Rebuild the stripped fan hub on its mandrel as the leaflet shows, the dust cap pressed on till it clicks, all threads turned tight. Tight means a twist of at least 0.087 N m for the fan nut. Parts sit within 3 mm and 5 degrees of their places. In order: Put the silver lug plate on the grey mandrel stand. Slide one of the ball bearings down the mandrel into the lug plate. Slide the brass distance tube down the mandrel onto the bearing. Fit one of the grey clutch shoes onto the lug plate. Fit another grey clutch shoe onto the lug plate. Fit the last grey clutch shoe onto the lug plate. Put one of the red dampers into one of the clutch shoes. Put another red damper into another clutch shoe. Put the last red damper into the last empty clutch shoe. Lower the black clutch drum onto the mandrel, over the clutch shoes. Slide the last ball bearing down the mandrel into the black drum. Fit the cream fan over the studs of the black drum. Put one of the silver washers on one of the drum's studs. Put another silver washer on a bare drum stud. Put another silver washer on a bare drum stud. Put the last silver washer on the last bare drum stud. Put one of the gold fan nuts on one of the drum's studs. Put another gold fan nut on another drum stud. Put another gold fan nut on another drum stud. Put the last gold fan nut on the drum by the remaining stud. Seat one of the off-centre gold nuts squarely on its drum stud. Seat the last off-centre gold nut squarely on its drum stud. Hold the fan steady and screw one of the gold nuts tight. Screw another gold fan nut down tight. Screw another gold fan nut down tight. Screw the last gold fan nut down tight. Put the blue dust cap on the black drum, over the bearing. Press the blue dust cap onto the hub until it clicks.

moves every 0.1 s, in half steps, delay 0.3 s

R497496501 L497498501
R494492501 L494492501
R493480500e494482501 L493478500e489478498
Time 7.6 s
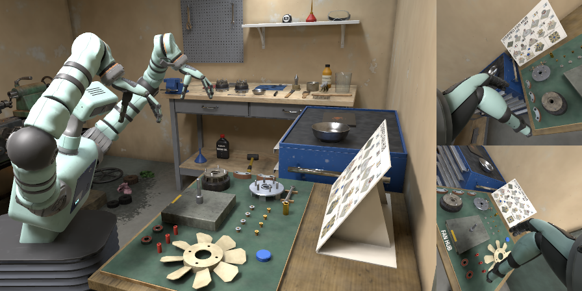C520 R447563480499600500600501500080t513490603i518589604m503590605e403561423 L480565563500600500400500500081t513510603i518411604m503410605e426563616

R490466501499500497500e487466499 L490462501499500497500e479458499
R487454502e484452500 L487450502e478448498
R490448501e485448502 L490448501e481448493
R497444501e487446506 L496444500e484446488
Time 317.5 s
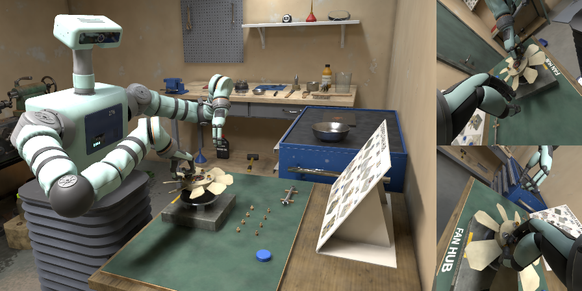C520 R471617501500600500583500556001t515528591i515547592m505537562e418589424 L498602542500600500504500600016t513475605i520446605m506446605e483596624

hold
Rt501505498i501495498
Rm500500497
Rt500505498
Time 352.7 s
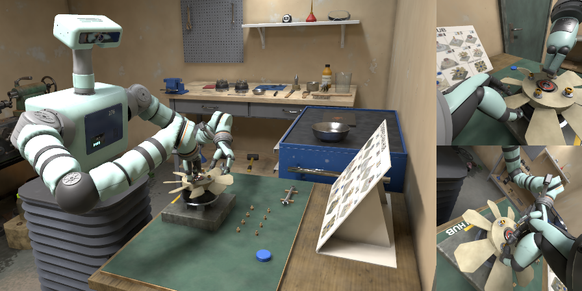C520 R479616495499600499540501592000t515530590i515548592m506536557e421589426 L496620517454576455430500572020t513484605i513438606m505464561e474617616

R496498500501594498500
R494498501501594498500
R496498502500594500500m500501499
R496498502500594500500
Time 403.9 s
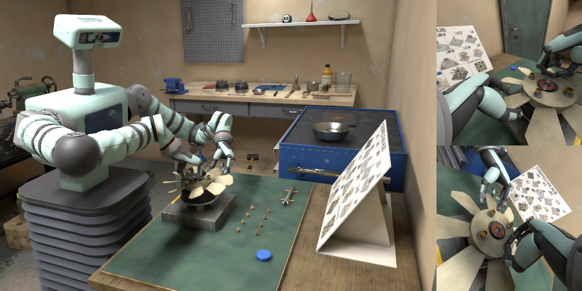C520 R478617495500600500600500498001t512530590i515548591m505538553e424566425 L496620517454576455430500572021t513484605i513438606m505464561e474617616

R497500498 Li500502499
hold
R497498498t506513493i503488493
R497494498t502505498i501496498 Lt500499500i500503500
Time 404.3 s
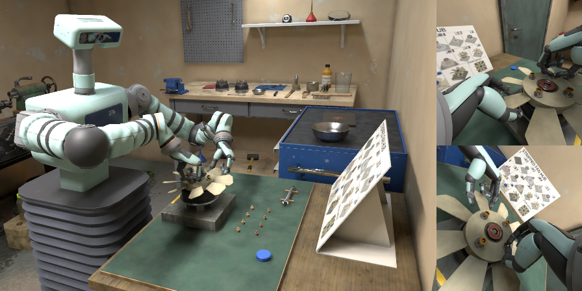C520 R478617495500600500598500480001t511530590i515548591m505538553e428563429 L496620517454576455430500572021t513484605i513438606m505464561e474617616

R498492499500498500500t500499500i500501500 Lt500496499i500506499m500500499
R498492499500486500500t500498500 Lm500500498
R498494499500470500500t500497500i500503500
R497496501500454500500m500499502 Lm500500498
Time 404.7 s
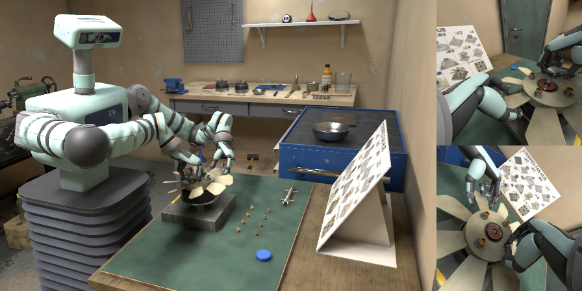C520 R478617495500600500598500480001t511530590i515548592m505538553e428563429 L496620517454576455430500572020t513483605i513438606m505464561e474617616

R497498501500442500500t502498500i500503500m500500505
R498498499500436500500m500500505
R500498500500438500500t502500500m500500505
R499498502501462498500t502500500m500500505
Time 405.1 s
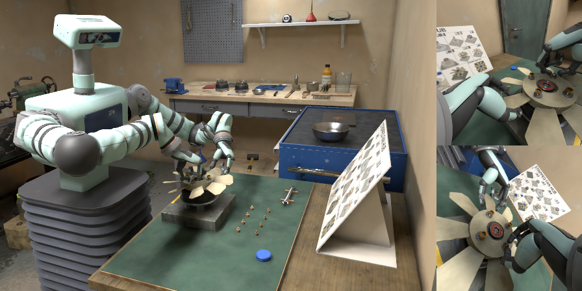C520 R478617495499600500600501508004t511527590i515551592m505537554e424566425 L496620517454576455430500572018t513482604i512439605m505464559e474617616

hold
R497498501m500500503
hold
Rt500502500i500497500
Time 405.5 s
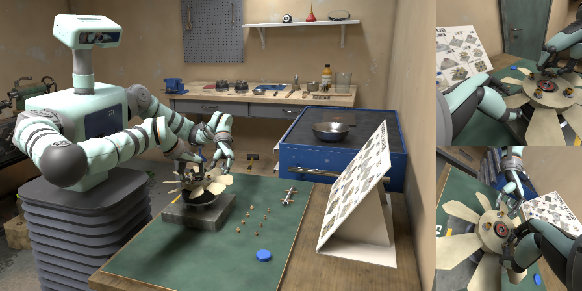C520 R478617494500600500591500542005t514527590i515553592m505537560e419569421 L496620517454576455430500572018t513482604i512439605m505464558e474617616

R497500501t500504500i500495500
R496502502i500495500
Rt500503500i500495500
Rt500501499i500497498
R497500501500506500500t501502499i501496498m500500499
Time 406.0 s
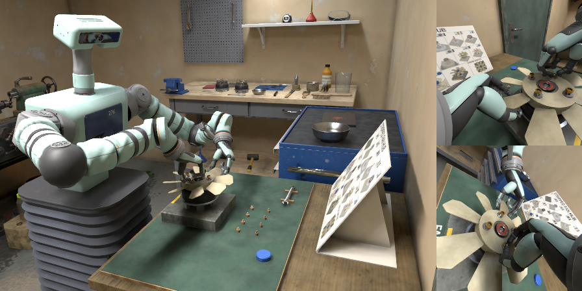C520 R478617494500600500591500542002t515529590i515550592m505537562e418570421 L496620517454576455430500572018t513482604i512439605m505464558e474617616

R497500501500512500500t501503498i501495497m500500498
R497500501500518500500t501504498m500500497
R497500501500522500500t501505498i501495498
R497498501500522500500i501494498m500500498
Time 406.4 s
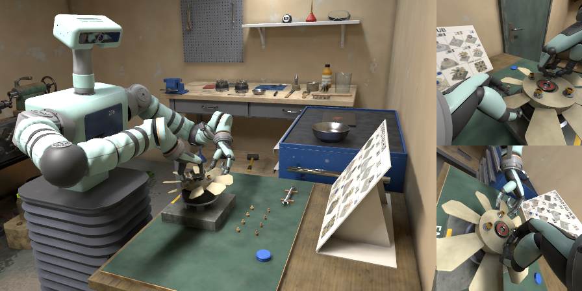C520 R478617495500600500592500539001t514529590i515548592m505537562e419570421 L496620517454576455430500572018t513482604i512439605m505464558e474617616

R497498501500522500500t501506498i501494497m500500498
R497498501500524500500
R497498501500524500500t501508497i501493496
R497498501498522499500
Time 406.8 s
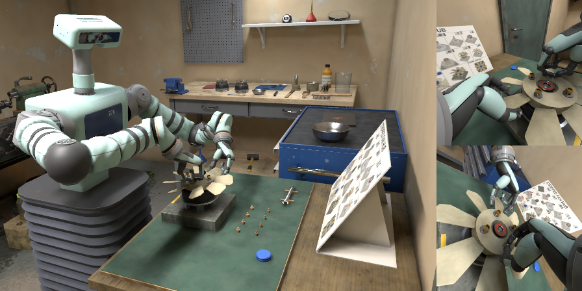C520 R478617495500600500597500524001t514529590i516548592m505537559e421569422 L496620517454576455430500572018t513482604i512439605m505464558e474618616

R497498501498522499500t503509496i502491496m500500499
R496498500500524500500i502491495m500500498
R496498500500524500500t504510496i502490495
R497500501500522500500t503510495i501489494
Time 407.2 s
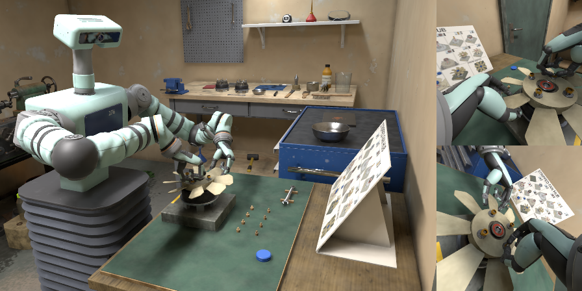C520 R478617495500600500600500506000t513530590i515548592m505537558e423567424 L496620517454576455430500572018t513482604i512439605m505464558e474618616

R497500501500522500500i501489493
R497500501500524500500t503511494i500488493m500500499
R497500501500524500500
R497500501500522500500t504513493i503487492
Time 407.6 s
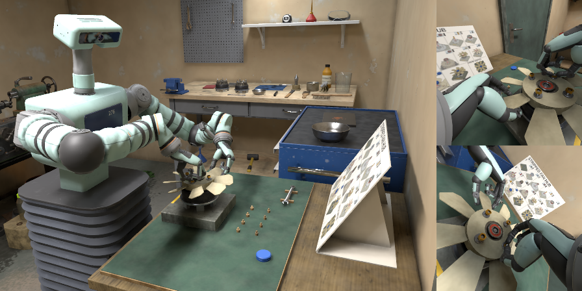C520 R478617494500600500599500488000t514530590i518548592m505537556e426565427 L496620517454576455430500572018t513482604i512439605m505464558e474617616

R497500501500522500500
R496500502500514500500t505514492i503486491m500501499
hold
Rt505515491i503485490
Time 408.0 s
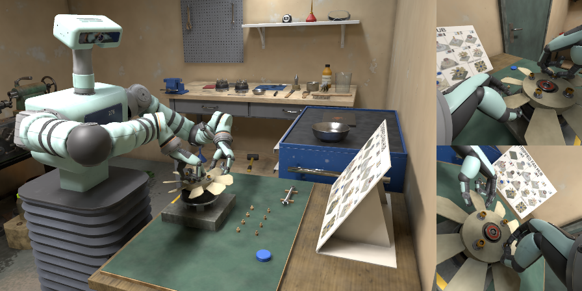C520 R478617494500600500596500471000t513529590i515548592m505537555e430563431 L496620517454576455430500572018t513482604i512439605m505464558e474617616

hold
R497496501t505516491m500500499
Rt505517490i503484489
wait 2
Rt505515492i503486491m500500499
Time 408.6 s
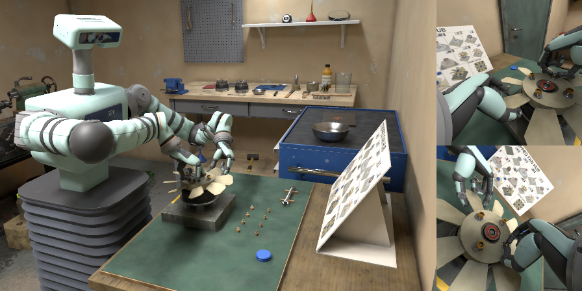C520 R478617494500600500594500467001t513529590i516548592m505538554e431561432 L496620517454576455430500572018t513482604i512439605m505464558e474618616

Rt502506497i501494497
Rt500499500i501500500m500500501
Ri500501500m500500501
Rt500498500i500502500
Rt500497500i500503500
R497498501t500495500i500506500
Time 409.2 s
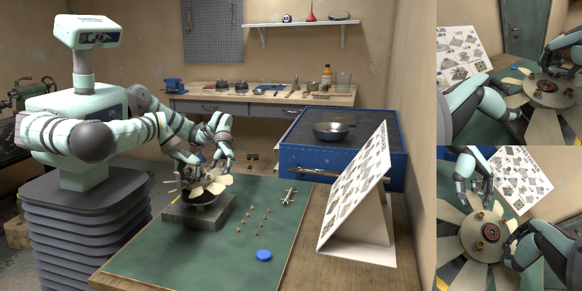C520 R478617494500600500594500467001t513529590i516548592m505538553e431561432 L496620517454576455430500572018t513482604i512439605m505464558e474617616

Ri499505500m500499504
Rt501498500m500500505
Rm500500505
Rm500500505
R499484502500498500500m500499504
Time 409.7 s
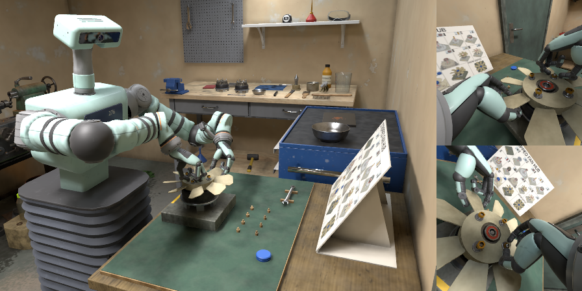C520 R478617494500600500594500467008t513525590i515554592m505537555e431561432 L496620517454576455430500572018t513482604i512439605m505464558e474617616

R500468504500492500500
R500466507500482500500
R502474513500470500500
R503482514500464500500
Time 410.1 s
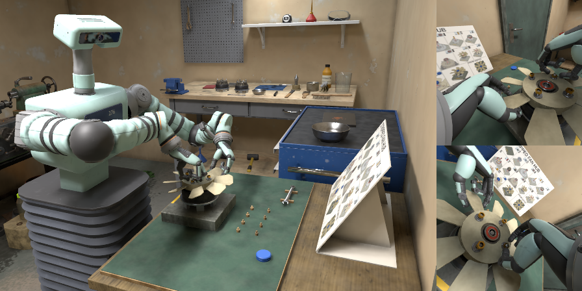C520 R478616494500600500595500468009t514524590i515555592m505537561e431561432 L496620517454576455430500572018t513482604i512439605m505464558e474617616

R504486512498464499500
R504490512498462499500
R503492514500462500500
R503492514502464501500
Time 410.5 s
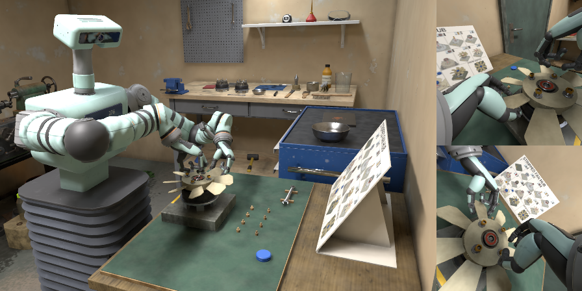C520 R479611497500600500599500488009t514524590i515555592m505536562e429560430 L496620517454576455430500572018t513482604i512439605m505464558e474617616

R503494514500464500500
R502494513501462498500
R503492514501462498500
R504494512500462500500
